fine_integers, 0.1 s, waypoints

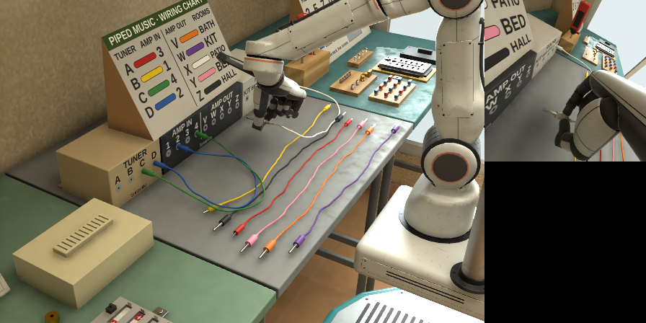R 537 -32 60, 19 0 -98, 0 -100 0, 0, tips 24 51 154, 26 80 156, 9 64 89, -15 60 80, -31 59 73. Base. Camera -146 1181 800, 45 -73 -52, -85 -53 0
53748,-3242,6049,31246,17,2987,0,2414,5134,15419,2587,7966,15641,942,6408,8890,-1454,5984,7993,-3099,5918,7258,0,0,0

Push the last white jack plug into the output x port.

55465,-3144,5415,31256,82,2998,0,2568,6249,14894,2793,6841,15026,945,6369,8914,-1488,6032,7960,-3029,5889,7309,-33,1,-8
